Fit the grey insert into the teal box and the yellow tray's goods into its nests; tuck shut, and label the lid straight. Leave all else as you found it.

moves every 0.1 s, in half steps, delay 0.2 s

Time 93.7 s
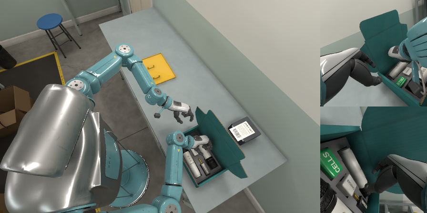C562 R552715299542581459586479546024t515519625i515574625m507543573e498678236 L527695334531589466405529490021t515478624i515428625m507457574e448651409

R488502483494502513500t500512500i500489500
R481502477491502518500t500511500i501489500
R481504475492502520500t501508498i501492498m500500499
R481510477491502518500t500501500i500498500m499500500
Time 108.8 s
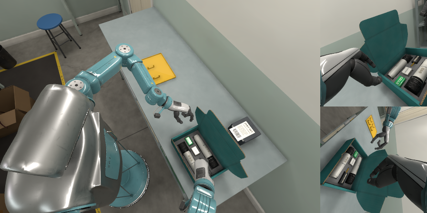C562 R542679272551585510485497599000t515537625i516557625m506544574e492656182 L527695334531589466405529490021t515478624i515428625m507457574e448651409

B501497503
B502487510
B504473521
R502502493500500500500 B507459532
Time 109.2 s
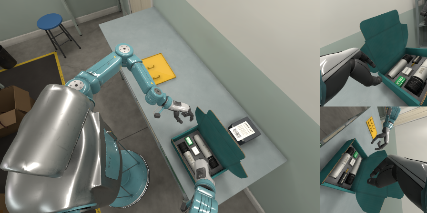C562 R543679272551585511484497599000t515537625i516557625m506544574e493656182 L527695334531589466405529489021t515478624i515428625m507457574e448651408

B509449540
B511443544
R500500500 B511441546
B511443546
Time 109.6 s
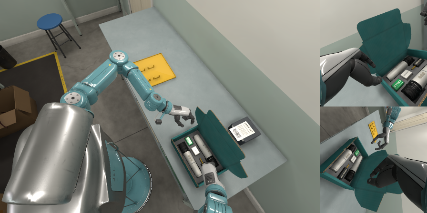C562 R550679268550585516474497596000t515537625i516557625m506544574e507656175 L528695328534589469407529479021t515478624i515428625m507457574e442651397

B510449541
B508458534
B506469525
B503483514
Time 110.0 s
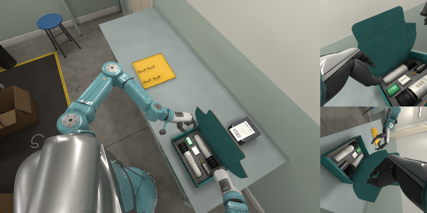C562 R561679265547585522461497592000t515537625i516557625m506544574e531656167 L531695322538589474410529467021t515478624i515428625m507457574e437651378

hold
hold
hold
hold
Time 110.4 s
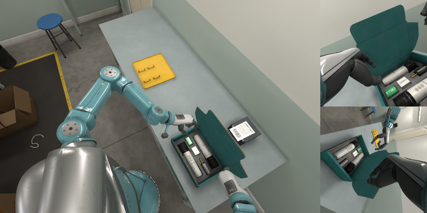C562 R563679265546585524458497591000t515537625i516557625m506544574e540656165 L531695320539589475411529464021t515478624i515428625m507457574e435651371

hold
hold
hold
R504494501500496500500t500495500i499505500 L501496502503504501500t500504500i500496500
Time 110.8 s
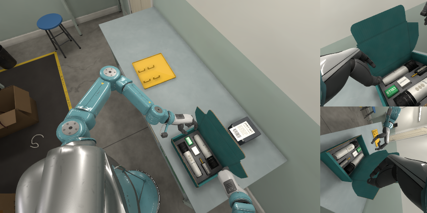C562 R563679265546585524458497591000t515537625i516557625m506544574e539656165 L531695320539589475411529464021t515478624i515428625m507457574e435651371

R511484502500490500500t500490500i499510500 L499492504504510501500
R518474504500480500500t500485500i499515500 L498486507508518504500
R525466506501472502500t500485500i500515500 L499482509512526504500
R534464507499466503500 L501476510515532506500i500499500
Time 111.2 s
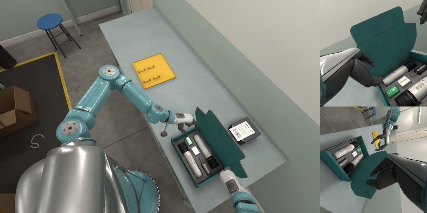C562 R565677265545585526454497589009t515530625i515564625m506544574e540655166 L531694321537590475409529469026t515482624i515425625m507457574e435650371

R539466508498464501500 L502474512516534505500
R539472510500462500500i500501500 L503472514516536503500
R537480508500460500500 L503472514518536502500
R537490508500462500500 L503472514518536502500
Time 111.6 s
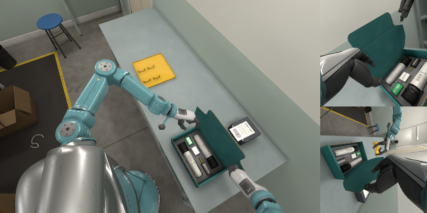C562 R571670267536586536434497575027t515518625i515576625m506544574e542653173 L531689323529593478404528494027t515482624i515424625m507457574e433642372

R535502509500466500500 L505474513518536502500e505452496
R528514507500474500500 L506474513517536500500e507460495
R520522504498480501500 L506474513518536498500e511476494
R511524502 L506474513518538498500
